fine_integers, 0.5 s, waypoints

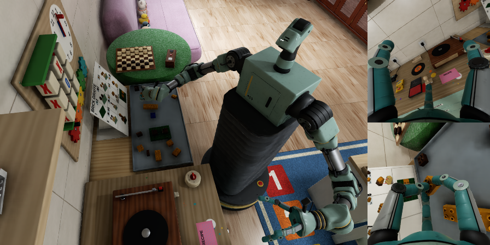R 402 -641 74, 6 -78 -62, -4 62 -79, 17, tips 0 -7 139, 21 4 144, -21 3 144. L 449 379 348, 84 -53 -7, -53 -85 3, 142, tips 0 82 147, 71 -41 147, -71 -41 147. Base. Camera 802 335 1138, -36 -47 -80, -82 57 3
40247,-64107,7384,-929,27922,-13559,1661,0,-694,13925,2066,389,14424,-2070,326,14447,44924,37880,34773,19759,-5397,18236,14210,0,8201,14656,7109,-4104,14653,-7108,-4104,14653,0,0,0

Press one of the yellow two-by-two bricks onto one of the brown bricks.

40895,-53652,9780,-6078,25821,-12538,82,0,-856,14034,-331,296,13335,327,233,13353,44934,37867,34763,19743,-5381,18234,14210,0,8202,14656,7111,-4105,14652,-7110,-4105,14652,25,23,2
